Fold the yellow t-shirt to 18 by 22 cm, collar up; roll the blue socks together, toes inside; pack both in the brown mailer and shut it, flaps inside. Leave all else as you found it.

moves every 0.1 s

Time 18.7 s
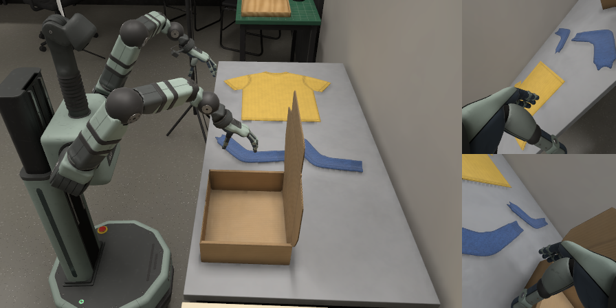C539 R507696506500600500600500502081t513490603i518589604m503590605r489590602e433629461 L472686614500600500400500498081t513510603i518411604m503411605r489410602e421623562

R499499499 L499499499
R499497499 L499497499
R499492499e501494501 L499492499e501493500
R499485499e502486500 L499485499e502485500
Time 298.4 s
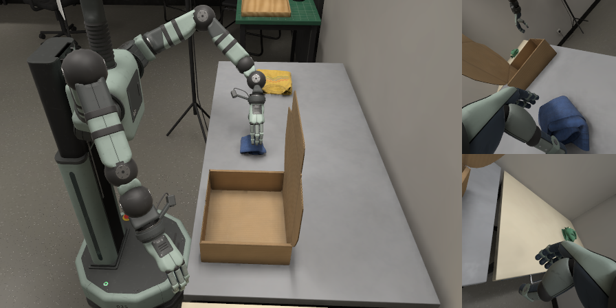C539 R467695383500600501566501425050t513508604i517570605m503571605r489571602e423594439 L522714545500600495498505600081t513511603i518411604m503409605r489409602e475625604

L499516501t500506497i500495497m500495497r500494497
L499517501t500501500i500497499m500499500r500499500
L499517500t500504497i500493496m500497498r500497498
L499516500t500498501i500499499m500501501r500502501
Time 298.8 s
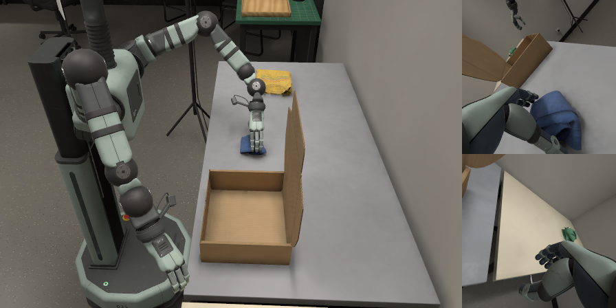C539 R467695383500600501566501425050t513508604i517570605m503571605r489571602e423594439 L522720545500600495498505600081t513514602i518409603m503407603r489406600e477630602

L499510499t500503499i500496498m500498499r500498499
L499502498t500498501i500501500m500502501r500502501
L498499498t500502498i500495497m500499499r500498499
L498499498t500498500i500498499m500502501r500501501
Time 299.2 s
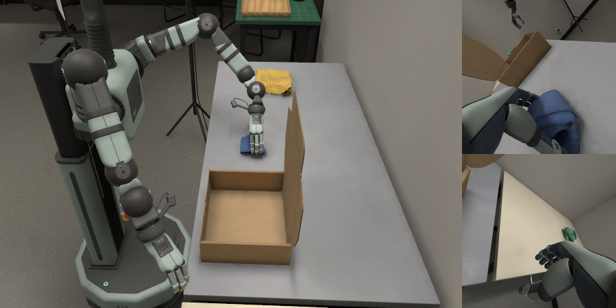C539 R467695383500600501566501425050t513508604i517570605m503571605r489571602e423594439 L522723544500600495498505600081t513514602i517411604m503407603r489406600e478632601

L499499498t500499500m500501500
L500499498i501500500m500501501
L499499498t500499501i500501501r500504502
L499499498t500495501i500504501m500502500r500507501
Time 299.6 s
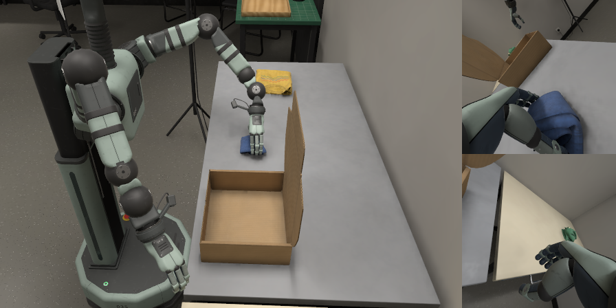C539 R467695383500600501566501425050t513508604i517570605m503571605r489571602e423594439 L522723543500600495498505600081t513513602i518412605m503407604r489408602e478632601

L499499498t500490503i500506502m500504501r500508501
L499499498t500492502m500504501r500506500
L499499498t500503500i500499500m500499501r500501500
L499499498t500503500i500500499m500502501r500501500
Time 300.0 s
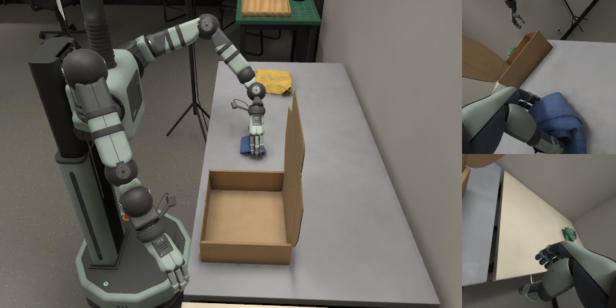C539 R467695383500600501566501425050t513508604i517570605m503571605r489571602e423594439 L522723541500600494498505600081t513508604i518416606m503410605r489415602e479632600

L499499498t500502500i500500499m500505500r500501500
L499499498t500497501m500505500
Lt500496501m500505500
Li500501500m500501500r500501500
Lt500495501i500505500m500503500r500504500
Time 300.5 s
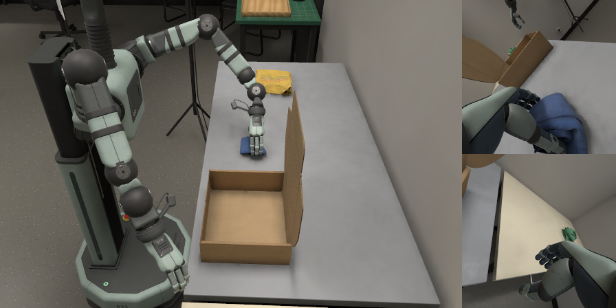C539 R467695383500600501566501425050t513508604i517570605m503571605r489571602e423594439 L522722541500600495498505600078t513507604i518417605m503416605r489416602e479632599

Lt500491502i500508501m500504500r500508500
Lt500490502i500508501m500505500
Lt500494501i500504500r500506500
Lt500499500i500501500
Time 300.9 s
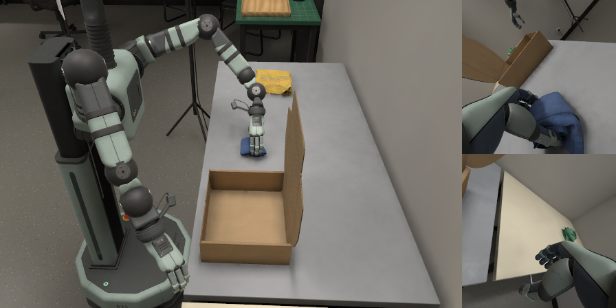C539 R467695383500600501566501425050t513508604i517570605m503571605r489571602e423594439 L522722541500600495498505600062t513498606i518425606m503420605r489424602e479632599

Lt500503499
Li500499500r500502500
Lt500503499
hold
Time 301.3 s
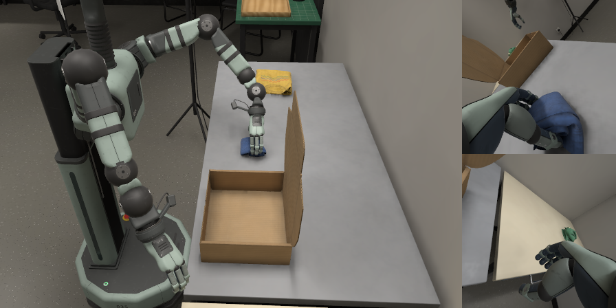C539 R467695383500600501566501425050t513508604i517570605m503571605r489571602e423594439 L522722541500600494498506600065t513501605i518424606m503421605r489426602e479632599

hold
L499500503t500501500i500499500r500499500
L499500505t500501500i500497500m500499500r500497500
L499498505t500505500i500492500m500495501r500491500
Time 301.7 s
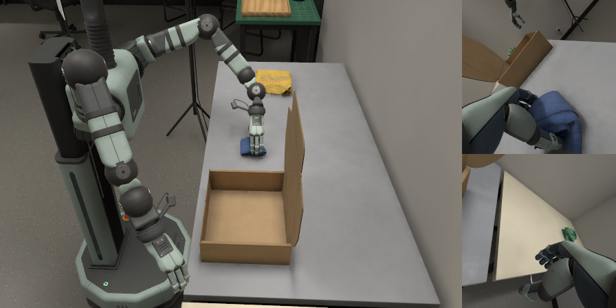C539 R467695383500600501566501425050t513508604i517570605m503571605r489571602e423594439 L522723541500600495498505600067t512502605i518423606m503421605r489426602e479632600

L499497504t500502499i500494499m500497500
L499495504t500504499i500493499m500495500r500490500
L499492504t500506499i500493499m500493500r500491500
L499486503499500500500t500508498i500492498m500491499r500491499
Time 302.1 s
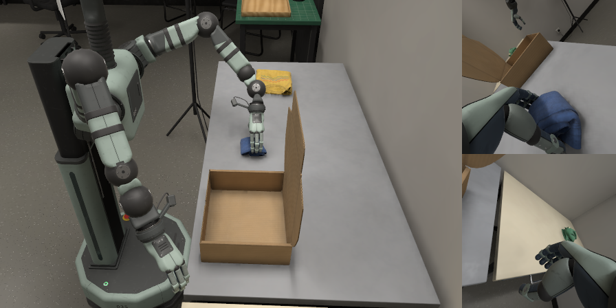C539 R467695383500600501566501425050t513508604i517570605m503571605r489571602e423594439 L522720543500600494498506600081t512509604i518412605m503413606r489412602e478630601

L500480504498500499500
L500478506498501499500
L500480507498501500500t500497501i500502500m500502500r500504501
L500487509497502500500t500493502i500505501m500507501r500508501
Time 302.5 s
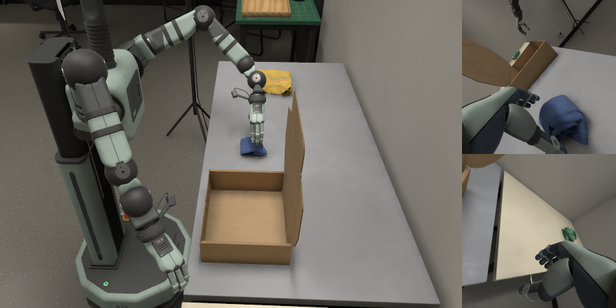C539 R467695383500600501566501425050t513508604i517570605m503571605r489571602e423594439 L522712545500600492499508600081t512512603i518413605m503409604r489409601e475626604

L501492512496503500500t500490502i500507501m500510501r500511501
L502495516495503500500t500490501i500508500m500511501r500511500
L501496519495503500500t500495500m500506500r500505500
L501496521495503501500t500497500i500503498m500505500r500504500
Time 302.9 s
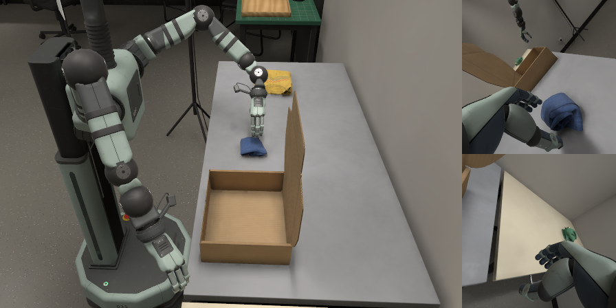C539 R467695383500600501566501425050t513508604i517570605m503571605r489571602e423594439 L523709552500599484504516599065t513501605i517425606m503421605r489422602e474627610

L501496524495503501500t500496500i500497499m500504500r500502500
L502497527495503500500t500498500m500500499
L502498529496503500500t500496500i500501500m500501500
L502498531496503500500t500500499i500500499m500501500
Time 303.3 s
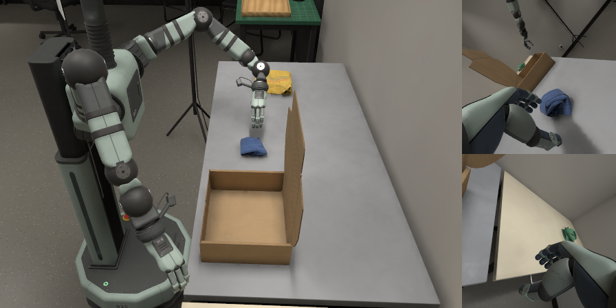C539 R467695383500600501566501425050t513508604i517570605m503571605r489571602e423594439 L524708563498597478509522597062t513497605i517423606m503422605r489423602e472631617

L503498532495503500500t500501500i500498500m500501500
L503498533495503500500t500495500i500501500m500503500
L502499533496503500500t500499500m500501500
L501500532497503501500
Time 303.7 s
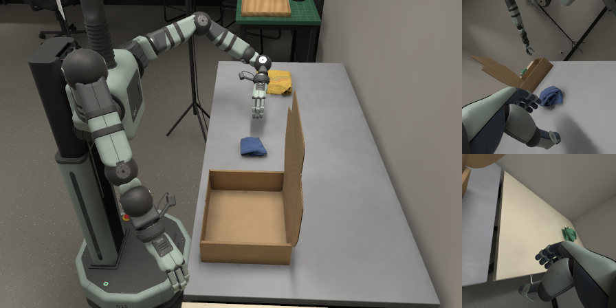C539 R467695383500600500566501425050t513508604i517570605m503571605r489571602e423594439 L526708577497596471513529595058t513495605i517424606m504425605r489423602e470638624

L502500528497502501500t500502500
L501499517
L499499506
hold
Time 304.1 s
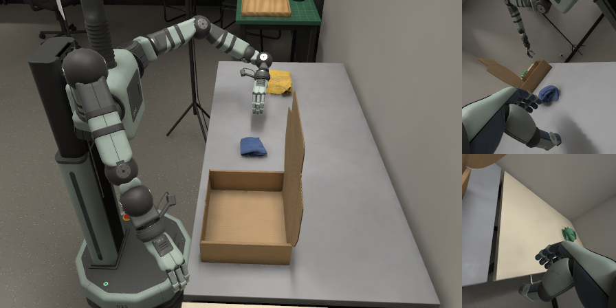C539 R467694384500600500566500425050t513508604i517570605m503571605r489571602e423594439 L527708584496595469514531594060t513497605i517425606m504425605r489424602e469643627

hold
hold
hold
B500502500
B501508500
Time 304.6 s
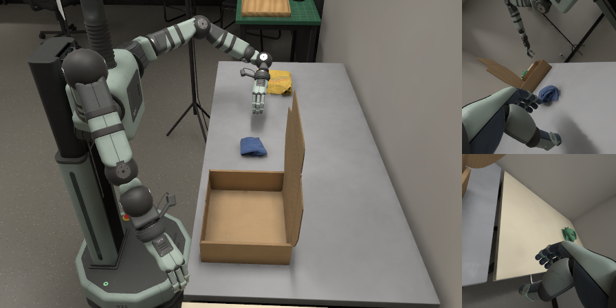C539 R467695384500600501566501425050t513508604i517570605m503571605r489571602e423594440 L527708584496595470514531594060t513497605i517425606m504425605r489424602e470643627

B503516500
B505526500
L500501504 B507534501
B508542501
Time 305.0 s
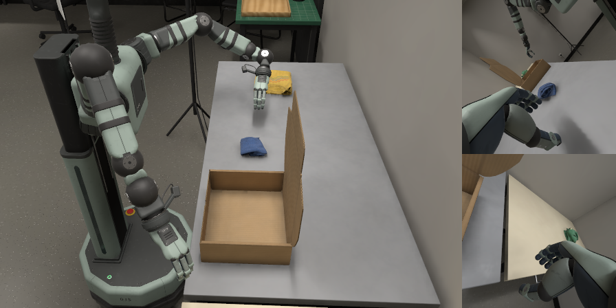C539 R470695394500600501566501425050t513508604i517570605m503571605r489571602e425594450 L529707594496595470514531594060t513497605i517425606m504425605r489424602e472643638

B509548501
B510554500
B511559500
B512563501
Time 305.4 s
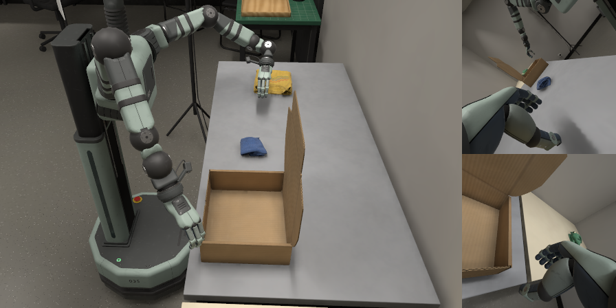C539 R475695417500600501566501425050t513508604i517570605m503571605r489571602e430594473 L534707617496595470514531594060t513497605i517425606m504425605r489424602e477643661

B512566501
B513567501
B513568501
B513568501
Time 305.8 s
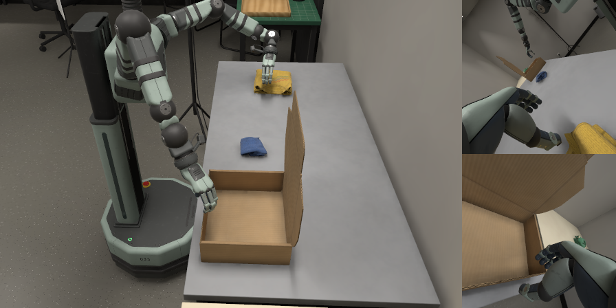C539 R483694446500600500566500425050t513508604i517570605m503571605r489571602e438594502 L541708647496595469513531594060t513497605i517425606m504425605r489424602e484643690

B512566501
B512563501
B511560501
B510555500
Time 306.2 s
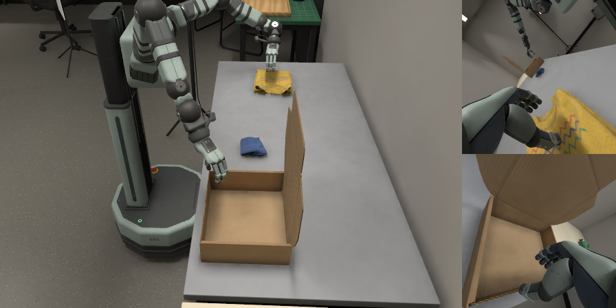C539 R489694475500600500567500425050t513508604i517570605m503571605r489571602e444594530 L547708675496595469513531594060t513497605i517425606m504425605r489424602e490643718

B509549500
B508542500
B506535501
B505527501
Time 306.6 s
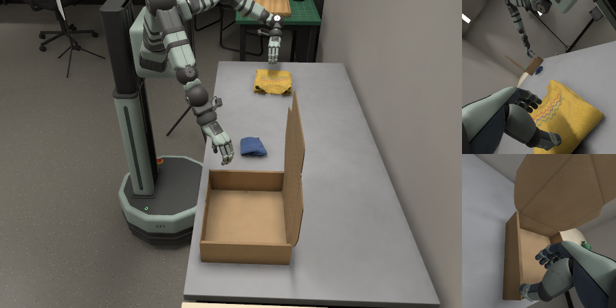C539 R494694494500600500567500426050t513508604i517570605m503571605r489571602e448594549 L551708694496595469513531594060t513497605i517425606m504425605r489424602e494642737

B503518500
B502509500
hold
hold
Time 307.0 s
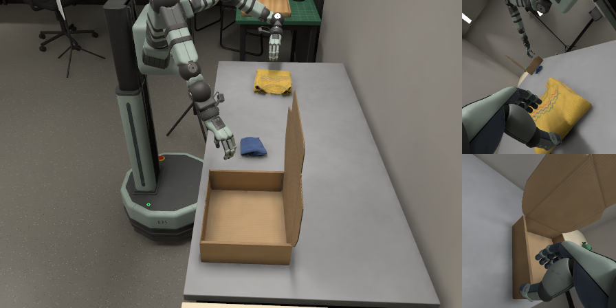C539 R495694499500600500567500426050t513508604i517570605m503571605r489571602e450594554 L552708700496595469513531594060t513497605i517425606m504425605r489424602e495642742

hold
hold
hold
L499504501499500500500t500499500m500502500r500502500
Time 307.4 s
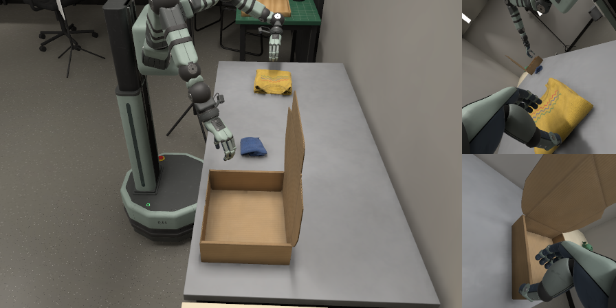C539 R495695498500600500567501426050t513508604i517570605m503571605r489571602e450594554 L552708699496595469513531594060t513497605i517425606m504425605r489424602e495643742

L499508500498500500500t500496500i500501500m500501500r500504500
L498510499498500500500t500486500i500507500m500504500r500504500
L498511500498500500500t500498500i500502500m500503500r500502500
L499511500498500500500t500498500i500504500m500505500r500504500
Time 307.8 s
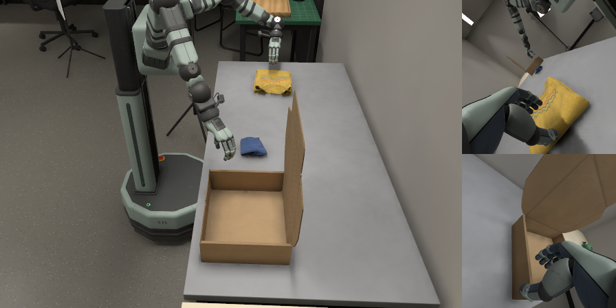C539 R495695498500600500567501426050t513508604i517570605m503571605r489571602e450594554 L552712699496594467513534593048t513489605i517429606m504428605r489427602e495647742

L499510500498500500500t500497500i500502500m500502500r500505500
L499510500497500500500t501485498i500508499m500504499r500505500
L499510500t500499500i500501500m500502500r500501500
L498512499501500500500t500501500i500503500m500504500r500502500
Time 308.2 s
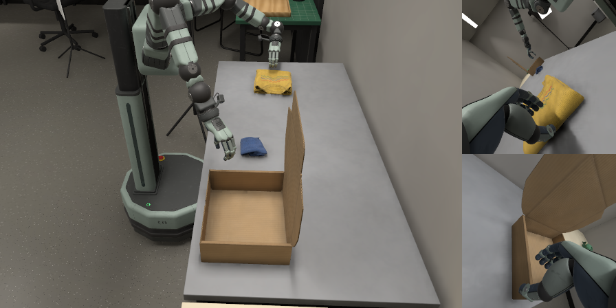C539 R495695498500600500567501426050t513508604i517570605m503571605r489571602e450594554 L552717698495593463513537592037t513482604i517434605m504432605r490432602e496652742

L498513499505500500500t499504500r500502500
L498514499506500499500t500501500
L499513499506500499500t500499500
L499509498t500501500r500503500
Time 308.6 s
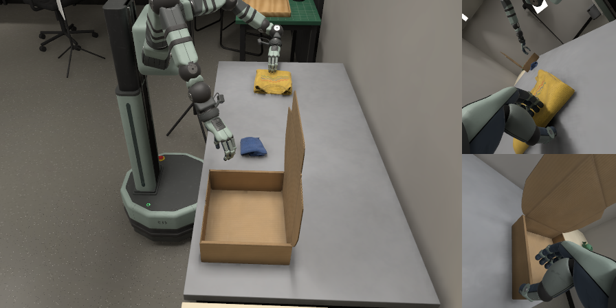C539 R495695498500600500567501426050t513508604i517570605m503571605r489571602e450594554 L552722698496595470513531594040t513486604i517434605m504434605r490434602e498652739

L499503498500500500500t500493500i500504500m500502500r500506500
L498502498t501484497i500509498m500505499
L498502497498500500500t501481496i500511498m500506499r500504500
Lt502476492i500515496m500509498r500504500
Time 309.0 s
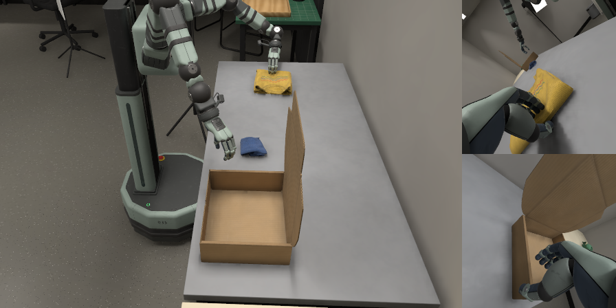C539 R495695498500600500567501426050t513508604i517570605m503571605r489571602e450594554 L552724697496595470513530594021t514474603i517442604m504438604r490439602e498653739

L498499498498500500500t501482494i500512498m500508499r500505500
L498499498497500500500t502483493i500512497m500509498r500506500
L499499499497500500500i500510497r500505500
L499499500497500500500t501488495i500512496m500506499r500505500
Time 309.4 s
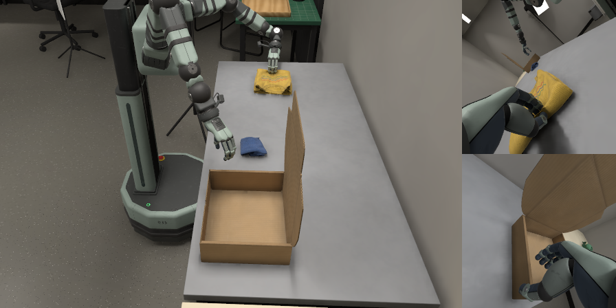C539 R495695498500600500567501426050t513508604i517570605m503571605r489571602e450594554 L552724696496594467513533593000t515461599i518449603m504447603r490445602e498655739

L498499499497500501500m500505499r500505500
L498499499497500501500t501488494i499513496m500505499
L499499498496499500500t501487494i499514496m500506499r500504500
L499499498496499500500t501486493i499515495
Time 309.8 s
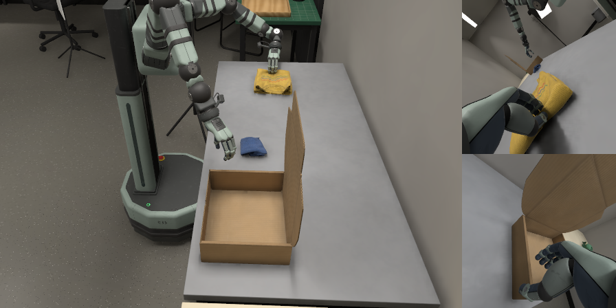C539 R495695498500600500567501426050t513508604i517570605m503571605r489571602e450594554 L552724695495592462512538592000t515460600i518449604m503450603r490450602e497658740

L499499499497500500500t501485492i499515494m500506498r500503500
Lt501483492i499516494m500506498r500503500
hold
Lm501506498
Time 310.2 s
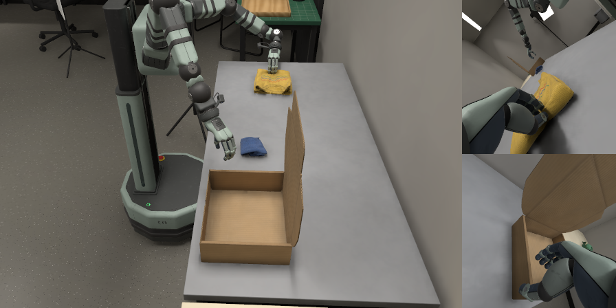C539 R495695498500600500567501426050t513508604i517570605m503571605r489571602e450594554 L552724695495591460512541590000t515460601i518449605m503452604r489453603e497659740

L498498500t501482491i498518493m501507498r500503499
Lt501482490m501507497
L499498500501500500500m500508497
L499497499503500500500t503481489i502519492r500502500
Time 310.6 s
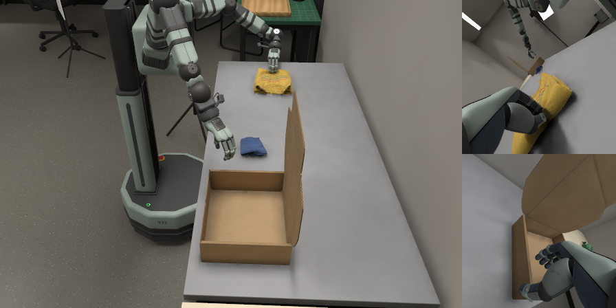C539 R495695498500600500567500426050t513508604i517570605m503571605r489571602e450594554 L552723695495592460512540591000t513460601i514449605m503452604r489455602e497658740

L499495499
L499492499
L498490498i501520492
L498488498499500500500r500501500
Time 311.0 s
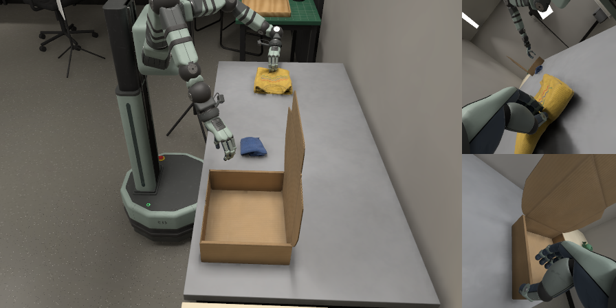C539 R495695498500600500567501426050t513508604i517570605m503571605r489571602e450594554 L552720694495592462512538592000t514460601i515449606m503453604r489456602e497655740

L499486498
L499486497499500500500t502480489m501507497
L499486497499500500500
L498486497499500500500
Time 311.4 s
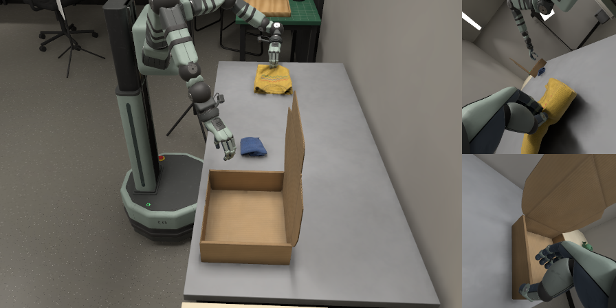C539 R495695498500600500567501426050t513508604i517570605m503571605r489571602e450594554 L552715693495592461512540591000t514460601i514450606m503454605r489457602e496651741

L498487497499500500500r500501500
L498489498499500500500
L499492499
L499496500
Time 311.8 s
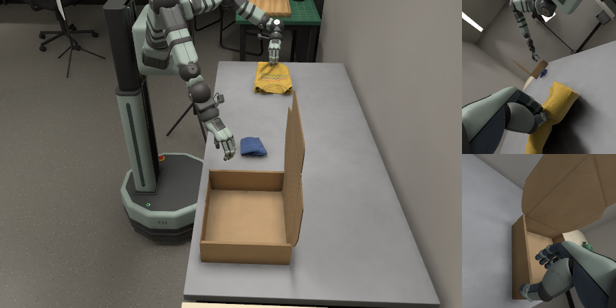C539 R495695498500600500567501426050t513508604i517570605m503571605r489571602e450594554 L551710692495591460512541591000t514460601i514449606m503453605r489458602e496648742

hold
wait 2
L499494497501500500500
L498488494502500500500
L497484492503500499500
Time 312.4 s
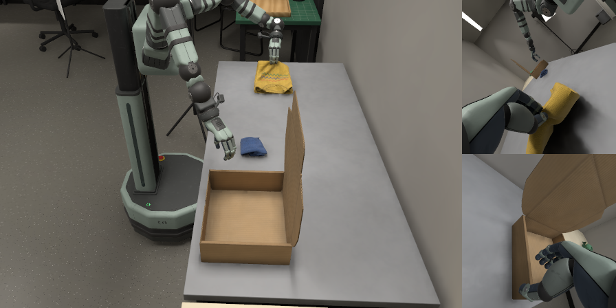C539 R495695498500600500567501426050t513508604i517570605m503571605r489571602e450594554 L551708691495592461512539591000t514460601i514449606m503453605r489458602e495645742

L497483491503499499500
L498482490503499500500
L498481489504500500500
L497480487505500499500
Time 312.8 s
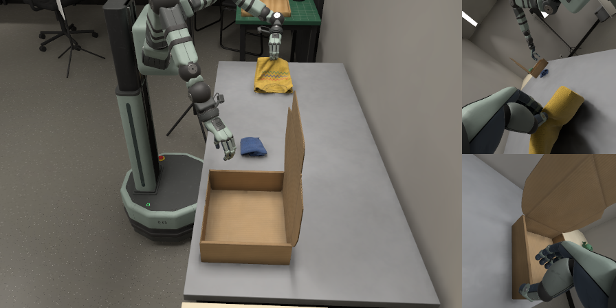C539 R495695498500600500567500426050t513508604i517570605m503571605r489571602e450594554 L551700686495594466512534593000t514460601i514449606m503453605r489458602e495636740

L497480485505499499500
L497480484505499500500
L496481483505500500500
L496482483504500499500i502520491
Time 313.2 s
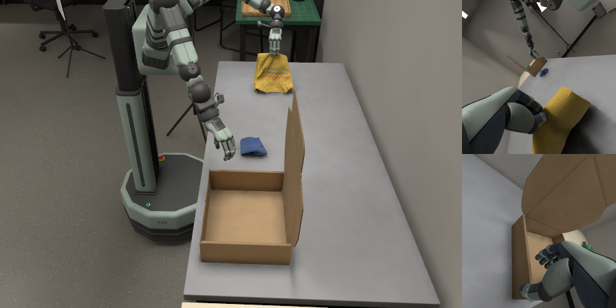C539 R495695498500600500567501426050t513508604i517570605m503571605r489571602e450594554 L550693680496596473511528595000t514460601i514449606m503453605r489458602e494626735

L497483483504499499500
L497484483505499499500
L496485483505500500500m501507496
L497486483504500500500
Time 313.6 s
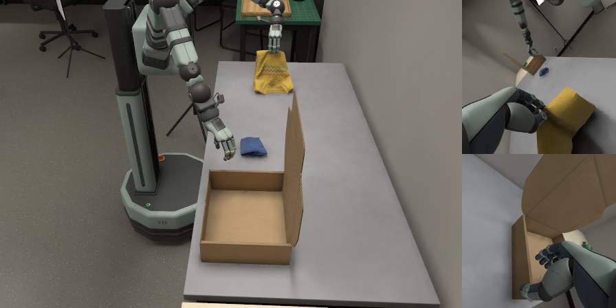C539 R495695498500600500567501426050t513508604i517570605m503571605r489571602e450594554 L548686672498598481510520597000t517460601i520450606m503455604r489458602e493618730

L497488484503500499500t500480489
L497490487503500499500
L497492490503499500500
L498495494
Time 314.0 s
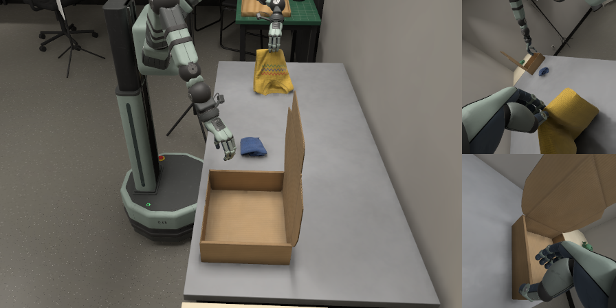C539 R495695498500600500567501426050t513508604i517570605m503571605r489571602e450594554 L547682666498599485510515598000t517460601i520450606m504455604r489458602e492614725

L499498498
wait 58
Lt500481489
hold
hold
hold
hold
hold
hold
hold
hold
hold
hold
Lm500506497
hold
hold
hold
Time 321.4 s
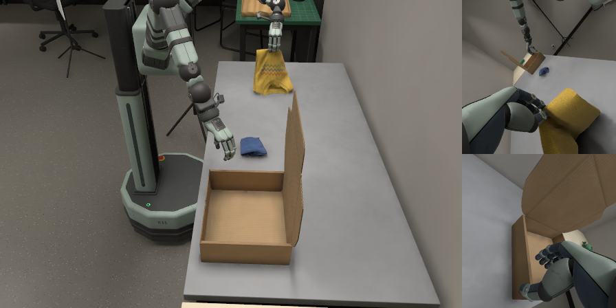C539 R495695498500600501567501426050t513508604i517570605m503571605r489571602e450594554 L547681665498599486510514598000t516458601i521449606m504455604r489458602e492614725

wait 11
Li495521491
hold
Lr500501500
Lt500481489
L498498500
L498496497501500500500
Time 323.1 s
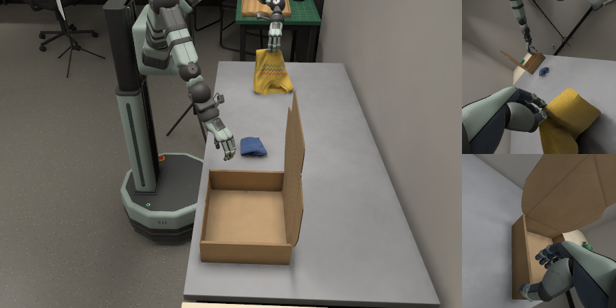C539 R495695498500600501567501426050t513508604i517570605m503571605r489571602e450594554 L547681665498599486510514598000t517459601i524450606m504455604r489458602e492614725

L498493494
L497491493501500499500
L497490492502500499500
L496489490
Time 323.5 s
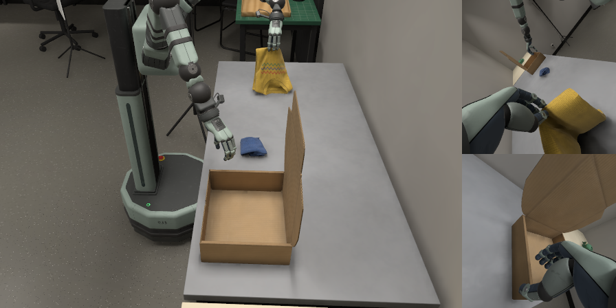C539 R495695498500600500567501426050t513508604i517570605m503571605r489571602e450594554 L547678662499599488510512599000t517459601i524450606m504455604r489459602e491611722

L496487489502499500500
L496486488502499500500
L495484487502500499500
L495484487503500499500
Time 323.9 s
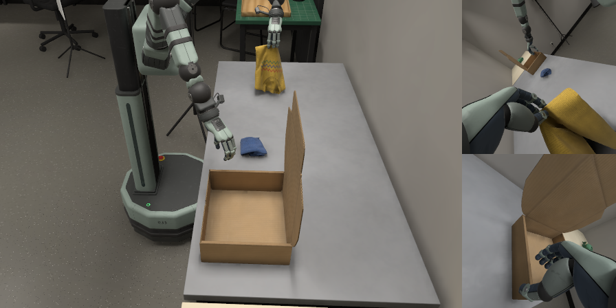C539 R495695498500600501567501426050t513508604i517570605m503571605r489571602e450594554 L545672656500600491509509599000t517459601i524450606m504455604r489459602e490608719

L495483487
L494482487502499500500
L494482487
L495481487501499500500
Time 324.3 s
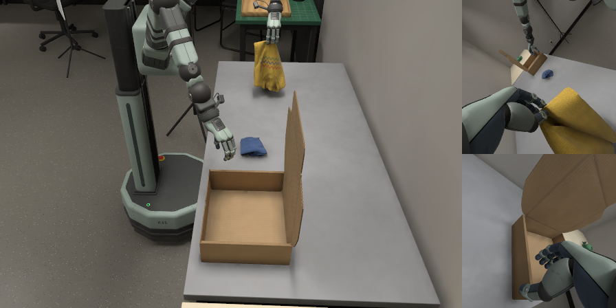C539 R495695498500600501567501426050t513508604i517570605m503571605r489571602e450594554 L543665650500600494508506600000t517459601i524450606m504455604r489459602e487604715

L495481487501499500500
L494481487501499500500
L493481488501499500500
L494481489501499500500
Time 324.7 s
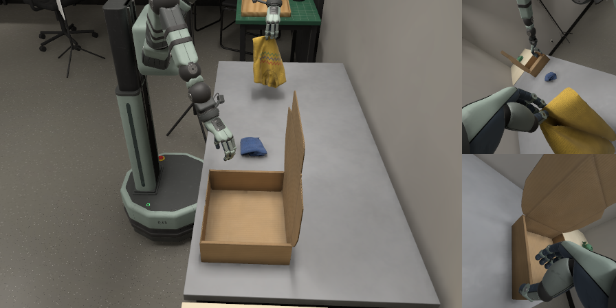C539 R495695498500600501567501426050t513508604i517570605m503571605r489571602e450594554 L541657644500600496506504600000t517459601i524450606m504455604r489459602e485601711

L494482489501499499500
L494483490
L494484490501500500500
L495485492501499500500
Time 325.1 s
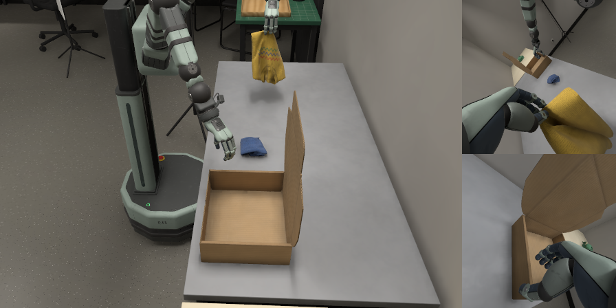C539 R495695498500600501567501426050t513508604i517570605m503571605r489571602e450594554 L539650639500600498505502600000t517459601i524450606m504455604r489459602e484599708

L495486493501499500500
L496487494
L496489495501500500500
L496491496
